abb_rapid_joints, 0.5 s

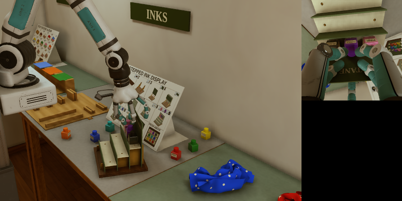R joints 41 17 132 10 23 -60, 388 -266 1043, 15 -5 -99, 97 18 14, 58, tips 0 -25 147, 23 -8 147, 12 16 147, -38 53 147, -23 -7 147. Torso joints 823. Base. Camera -229 -1285 1617, 53 75 -38, 82 -58 0
MoveAbsJ [41.4,17.0,131.5,9.6,23.4,-59.9], vmax, fine, tool0;
g_MoveTo 57.5;
Set_thumb [0.0,-24.8,146.6];
Set_index [23.0,-7.7,146.8];
Set_middle [12.1,16.1,147.2];
Set_ring [-38.2,52.9,147.0];
Set_little [-23.1,-7.2,146.5];
Set_torso [822.8];
Set_base [0.0,0.0,0.0];

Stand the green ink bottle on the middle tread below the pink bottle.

MoveAbsJ [41.6,9.6,131.9,7.5,30.5,-57.9], vmax, fine, tool0;
g_MoveTo 57.7;
Set_thumb [0.0,-24.9,146.3];
Set_index [23.4,-8.4,146.8];
Set_middle [12.1,15.9,147.2];
Set_ring [-38.4,53.2,146.9];
Set_little [-23.2,-7.4,146.5];
Set_base [-0.1,0.2,0.0];
